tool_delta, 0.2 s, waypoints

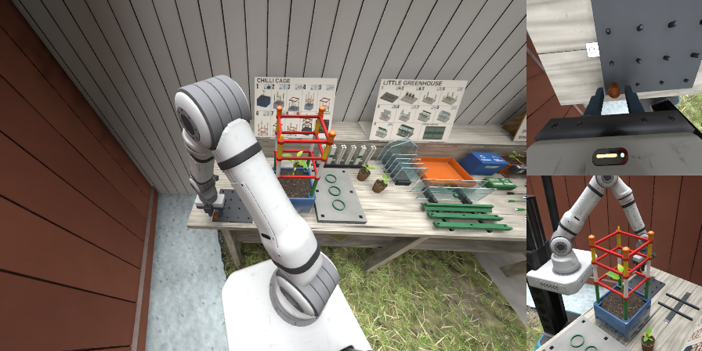R -211 695 398, 1 100 -1, 100 -1 -4, 38. Base. Head -18 48. Camera 735, 0 74 67, 100 0 0

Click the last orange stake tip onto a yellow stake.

R500500509500500500500 E501500
